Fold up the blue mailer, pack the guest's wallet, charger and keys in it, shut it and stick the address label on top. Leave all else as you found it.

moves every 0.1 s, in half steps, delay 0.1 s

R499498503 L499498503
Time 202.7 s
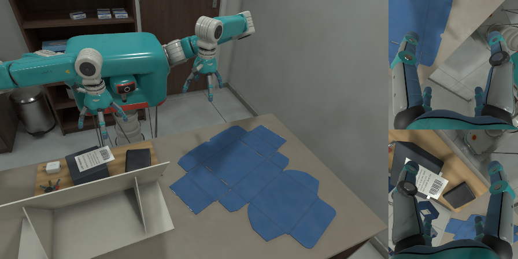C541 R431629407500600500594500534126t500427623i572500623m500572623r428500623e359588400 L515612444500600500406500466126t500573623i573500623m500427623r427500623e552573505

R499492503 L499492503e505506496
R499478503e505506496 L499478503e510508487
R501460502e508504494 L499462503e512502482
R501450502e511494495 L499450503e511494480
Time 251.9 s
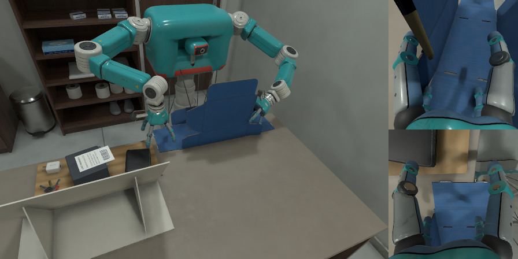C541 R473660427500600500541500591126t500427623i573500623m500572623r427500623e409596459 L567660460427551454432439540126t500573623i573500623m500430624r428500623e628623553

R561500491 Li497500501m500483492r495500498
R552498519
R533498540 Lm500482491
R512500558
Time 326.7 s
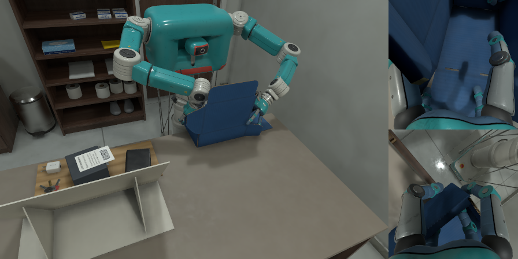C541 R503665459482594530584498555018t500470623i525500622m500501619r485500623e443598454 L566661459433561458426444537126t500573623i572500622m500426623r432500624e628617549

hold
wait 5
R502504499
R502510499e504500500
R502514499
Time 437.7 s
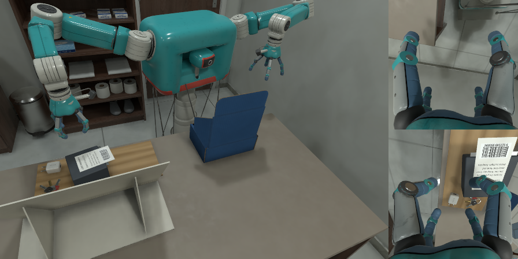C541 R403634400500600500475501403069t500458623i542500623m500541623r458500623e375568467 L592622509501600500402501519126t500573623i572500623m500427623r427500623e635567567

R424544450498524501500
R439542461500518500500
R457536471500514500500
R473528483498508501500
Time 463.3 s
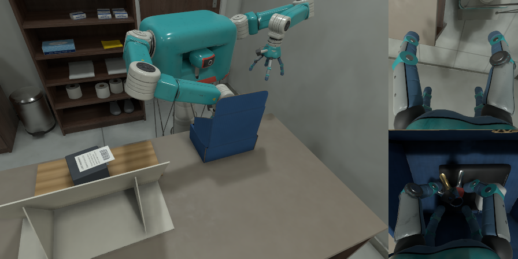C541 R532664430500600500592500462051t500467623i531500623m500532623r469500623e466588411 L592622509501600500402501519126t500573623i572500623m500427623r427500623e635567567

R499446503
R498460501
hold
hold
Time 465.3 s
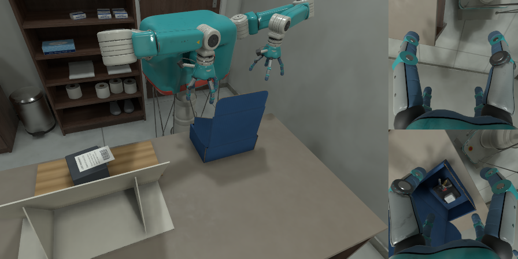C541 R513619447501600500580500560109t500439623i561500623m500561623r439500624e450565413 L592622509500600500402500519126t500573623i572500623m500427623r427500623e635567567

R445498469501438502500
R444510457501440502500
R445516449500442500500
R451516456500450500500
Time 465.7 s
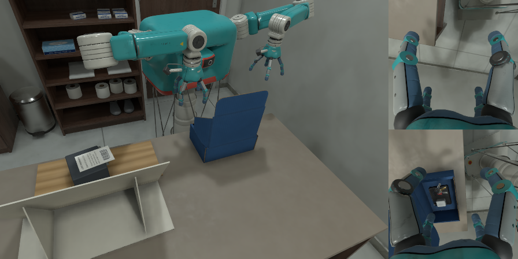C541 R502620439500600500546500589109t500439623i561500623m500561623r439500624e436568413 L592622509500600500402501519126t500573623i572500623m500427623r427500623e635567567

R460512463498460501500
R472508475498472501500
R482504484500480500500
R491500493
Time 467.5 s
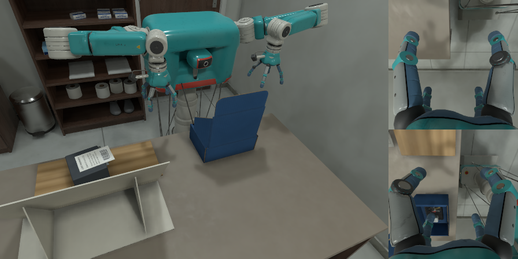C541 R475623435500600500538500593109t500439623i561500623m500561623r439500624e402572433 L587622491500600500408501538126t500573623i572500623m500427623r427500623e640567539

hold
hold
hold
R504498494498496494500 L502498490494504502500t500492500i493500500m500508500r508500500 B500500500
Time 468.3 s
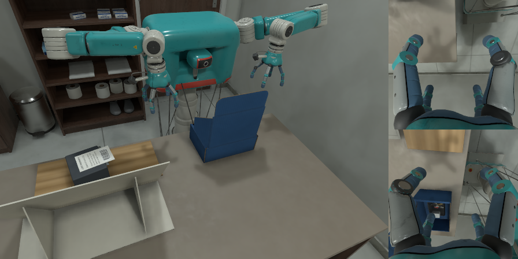C541 R477623431510599497531500595109t500439623i561500623m500561623r439500624e399573435 L588622486496599490411501545114t500564625i564500626m500436625r436500625e641568542

R521496454484474463500 L515496433465530515500t500502498i505500497m500496497r496500497
R523496453482472464500 L515496433463530516500t500498499i500500498m500499498r500500498
R523496453482472464500 L515496433463530516500t500488501i482500501m500517501r518500501
R523496453484472463500 L515496433463530516500t500499500i499500500m500501500r501500500
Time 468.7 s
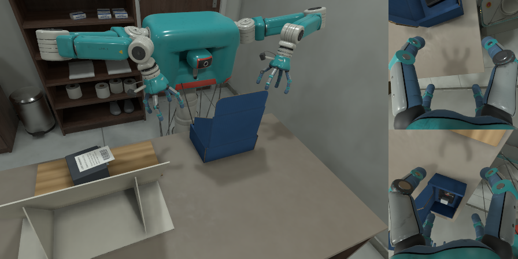C541 R482622421537593490512506599109t500439623i561500623m500561623r439500624e391577439 L590621471480593468423505563112t500563623i563500624m500438623r437500623e643572547

R523496453484472463500 L514496431463530516500e505522502
R523498453484472463500 L514496431463530516500e505522496
R522498451484472463500 L516496430463530516500m500496499e506538484
R522496451484472463500 L516498430463530516500e506546478
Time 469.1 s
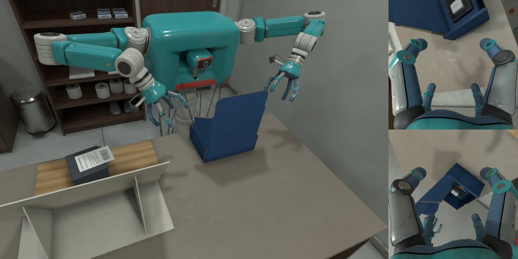C541 R488622411562578491494517598109t500439623i561500623m500561623r439500624e387582442 L593621455461578451437516576107t500561623i561500624m500440624r440500624e644577547

R525496452485474465500e506540489 L514498431465528515500e503554466
R531496456487480471500 L506496432471522513500e501556456
R538494462489486481500 L498494435478516510500e495544452
R547494469493492490500 L489494439487508506500
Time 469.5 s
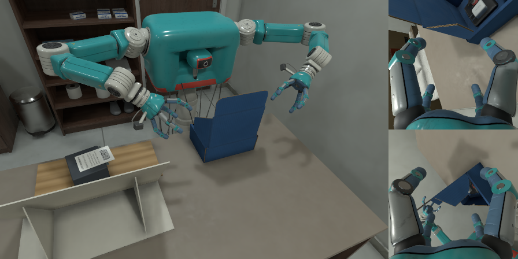C541 R494621400580560496482529594109t500439623i561500623m500561623r439500624e389590439 L596620440443560444451529582110t500562623i562500624m500438623r439500623e645589540

R551492471 L484492442
R541492480 L485492456
R528494488 L488494472499500498500
R514494496 L493496488
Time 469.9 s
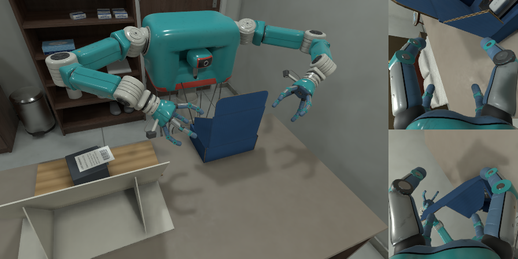C541 R504620394583556498480533592109t500439623i561500623m500561623r439500624e398595433 L593619427439556443453532582110t500562623i562500624m500438623r439500623e642593528

hold
hold
hold
hold
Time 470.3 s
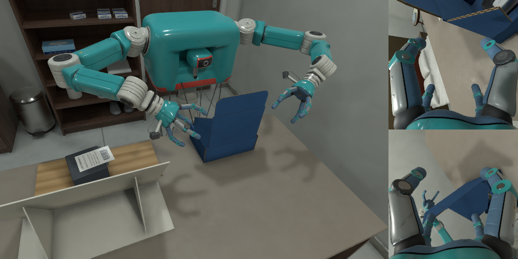C541 R506620393583556498480533592109t500439623i561500623m500561623r439500624e400595431 L592619426440556443453533582110t500562623i562500624m500438623r439500623e642593526

R511498506500498500500 L490496502
R526498510500496500500 L478496501
R539498516502496499500 L464498498503498501500
R547496519504496500500 L456498495503498503500
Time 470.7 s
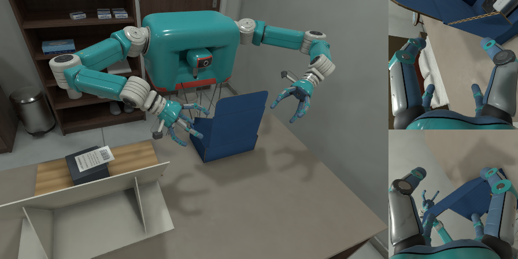C541 R509620394583556499479533592109t500439623i561500623m500561623r439500624e402595430 L590619426440556443453533582110t500562623i562500624m500438623r439500623e641592526

R549496522508498503500 L449496494508498503500
R547498528511498504500 L449498492511498504500
R545498533513500505500e539490483 L445496493513500505500
R539498535516500506500e533486486 L446498497516500506500e481486467
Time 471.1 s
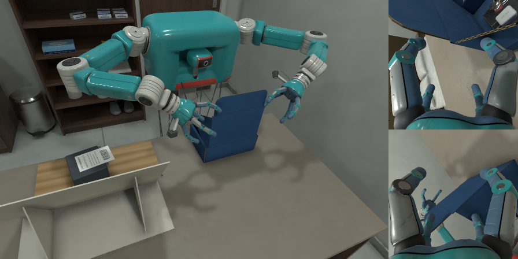C541 R519620399582558504476527593109t500439623i561500623m500561623r439500624e409596427 L580619424439558445451527583110t500562623i562500624m500438623r439500623e639591520

R525500537 L456500508
R509504540500500500500 L466502523501500502500
R494508542494502496500 L476506534493500499500
R488510542491502495500 L482510538489498496500
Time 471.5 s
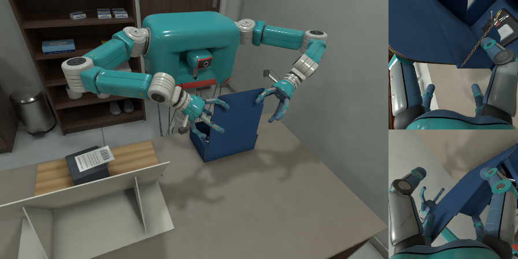C541 R524621406580559508475521595110t500439623i561500623m500562623r439500624e413594425 L571620425437559450451520585110t500562623i562500624m500438623r439500623e637589517

R486514539489502496500r499500500 L484514538489498496500
R485518537488500497500r499500500 L483516536488500497500t500499500
R486522534485500496500r499500499 L486520534487500495500
R487524530484500494500m500500501 L489522531486500493500
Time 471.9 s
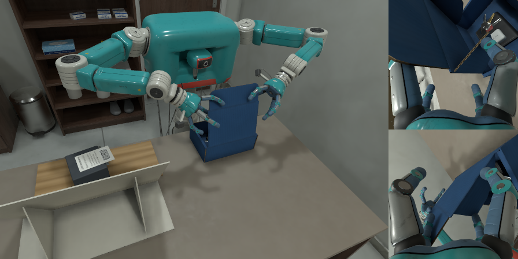C541 R522624414582557503477529593110t500439623i561500623m500562623r438500624e407594428 L567623433439557445451529583110t500562623i562500624m500438623r439500623e640588523

R487522525487500495500 L490522526487500495500
R491518519489500496500 L492516521489500496500
R497510512r501500500e493498503 L495508513e502496506
Rm500499500 Le501494502
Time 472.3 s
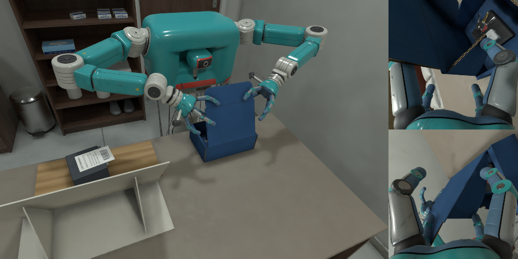C541 R519629419584554498478538590111t500438623i561500623m500563623r437500622e402595430 L565628438441554440453538580109t500561623i562500624m500438623r439500623e641588526

Rm500499500
Rr501500501 Lt500501499
R499500503m500498500 L501500502498500501500
R495508504497502499500 L501508506497500499500i500500499
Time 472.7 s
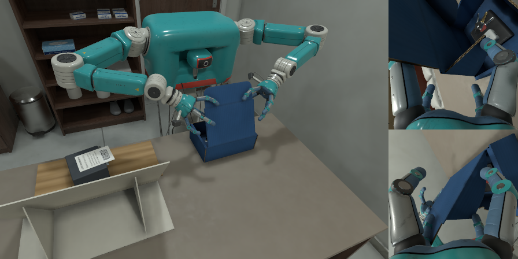C541 R519629420584554498478539589111t500438623i561500623m500563623r438500623e402594430 L565628439442554439453539579110t500561623i562500624m500438623r439500623e641587526

R492518508495502498500 L502518510495500498500
R488530512495502498500r502500501 L502530514t500500501
R487536514497504499500 L503536518t500499501
R486538513508506508500 L505538517511496500500
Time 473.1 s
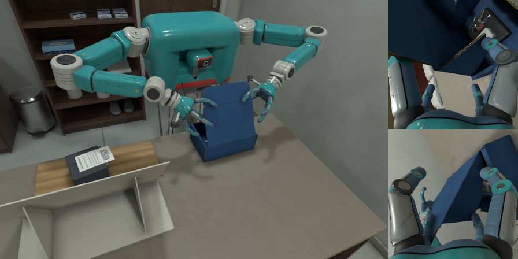C541 R518633421585553496479541589110t500438623i561500623m500562623r438500623e401596431 L566633440442553438454541579111t500563622i561500623m500438623r439500623e642589528

R488538507521510517500r501500500 L506536515527492501500
R489538505530512524500 L505536511538488503500
R488538503533512527500 L505536511543486503500
R489534500534512529500 L508534508546488502500i500500501
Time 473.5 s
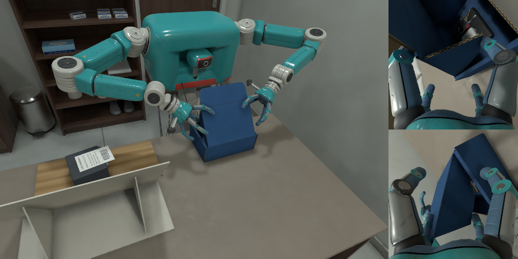C541 R515642423578562498481527595109t500438623i561500623m500561623r437500623e401598430 L567641444444562445449527582110t500562623i562500622m500438623r439500623e642591527

R489528494533510531500r504500501 L512528503546492500500i498500501
R490520487530504533500r506500501 L516520497546496495500
R492514482528500536500m500499500r508500502 L517516495545500494500i495500502
R493510483529498537500r510500502 L517510493545502494500i493500502e473490448
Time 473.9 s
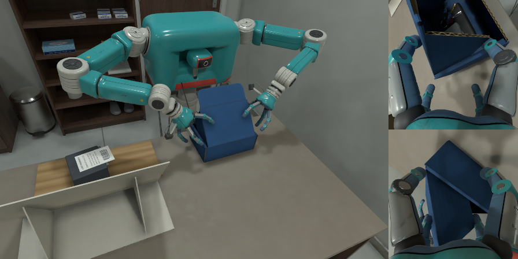C541 R512649422563577510485499599111t500438623i561500623m500563623r432500622e407597427 L570648445447577465443499582111t500562623i567500622m500438623r439500623e639591521

R493508488527496538500r512500503 L515510495546502491500i491500502e470490445
R489506496526494539500m500496501r514500503 L512508503545506489500i489500502
R487504501526494539500r514500503 L508504509545508487500i490500502
R490498502520492535500m500499500r512500502 L506498508536508489500i491500502
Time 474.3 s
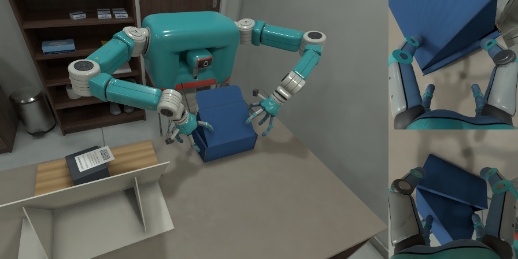C541 R510652420540587529486475596110t500438623i561500623m500562623r435500622e419596423 L573651445451587494444474579110t500562623i565500622m500438623r439500623e634590510

R493500503515492529500m500501500r511500502 L503500507528506490500i491500502
R496500502509496516500 L502500506517504495500
Li492500502
hold
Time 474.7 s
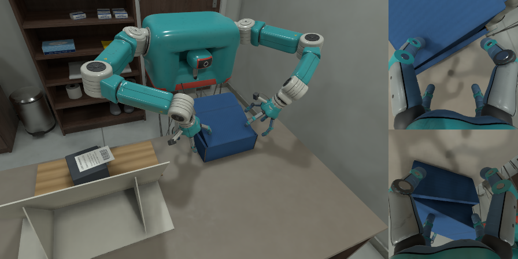C541 R508651420522588541488461591109t500438623i561500623m500561623r439500623e428595421 L574650446456589515446461574110t500562623i562500623m500438623r439500623e628589503

Rr508500501 Li492500501
Rr507500501
R498496501t500491500i509500500m500509500r497500502 L501494502t500492500i491500500m500509500r508500500
R498486501i512500500m500511500r492500502 L501486502t500488500i488500500m500512500r511500500
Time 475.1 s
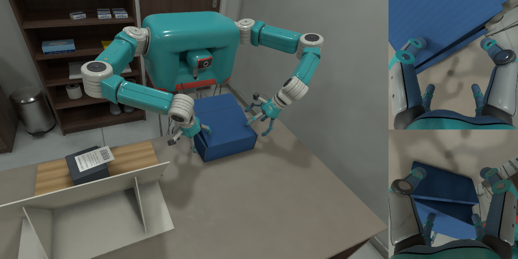C541 R508651420522588541488460591110t500438623i561500623m500562623r441500624e428595421 L574651446456588515446460574110t500562623i561500623m500438623r439500623e628589502

R498474501t500492500r490500501e502478499 L500472504499498498500i489500500m500512500r511500500
R498462501497500499500t500496500r491500499e498474501 L500460509498494496500t500494500i488500500m500512500r511500500
R495458498497500497500r495500498 L501452522497482493500t500496500i488500500m500512500r511500500
R488462492495500493500 L502452536495468489500t500496500i488500500m500512500r511500500
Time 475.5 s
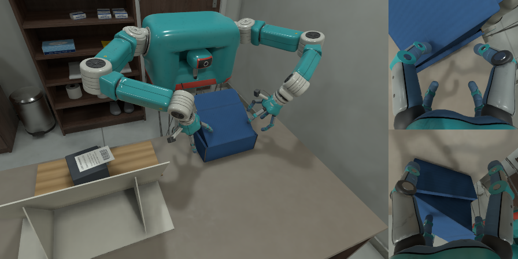C541 R508647420522589541488461591126t500428623i573500623m500573623r430500625e428592421 L574646447457589514444461573085t500550623i551500623m500452623r451500623e629585504

R485468491494500492500 L505452546494458485500t500494500i488500500m500512500r512500500
R486468488493502490500 L505450548491454484500t500493500i488500500m500512500r512500500
R490470487494502487500 L502452549493456483500t500489500i489500500m500505500r507500500
R498472486494500481500 L492454547495464485500t500488500i495500500m500505500r506500500
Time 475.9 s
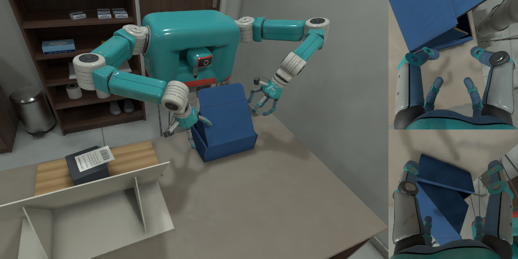C541 R505640417527589537487465593126t500427623i573500623m500573623r428500623e423589422 L575636455464593498422471556064t500543623i537500623m500466623r464500624e635574515

R516474482496496471500 L480456544498474486500t500489500i496500500m500503500r504500500
R535476476499494461500 L465460539501488487500t500494498i488500497m500513497r513500496
R548478475497492453500 L455462537505496487500t500497500i498500500m500502500r502500500
R553480473497492449500e506538498 L448460536507500486500t500492498i490500497m500510497r511500497e469460479
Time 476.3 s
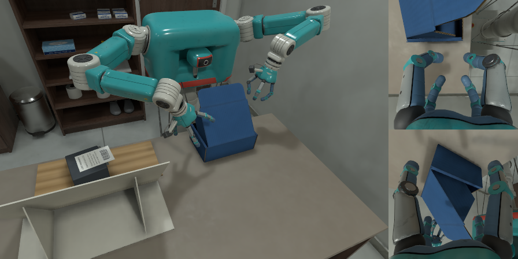C541 R509635413544583536478471593126t500427623i573500623m500573623r428500623e419591423 L572627464476596490410482540044t500530623i528500623m500473623r472500623e634565521

R553480473497492449500 L446460536505500487500t500499501i504500501m500496501r496500501e464458478
R553478473497492449500 L449462537505500487500e462458477
R555478476498492451500 L448462536505500487500
R556486478498492455500 L443468534506500489500m500497501
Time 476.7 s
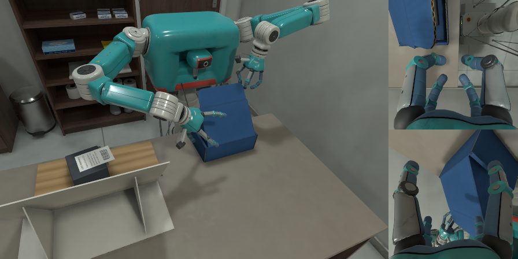C541 R521630407569562538464484592126t500427623i573500623m500573623r427500623e422601423 L561619472485599493408489539040t500528623i526500622m500475622r475500622e627556516

R554494490498494466500 L430478524506500489500
R553508507500498480500 L413496511504500489500
R553516521500500491500 L399508502503500492500e406476428
R553522527 L392512501503500492500e394480430
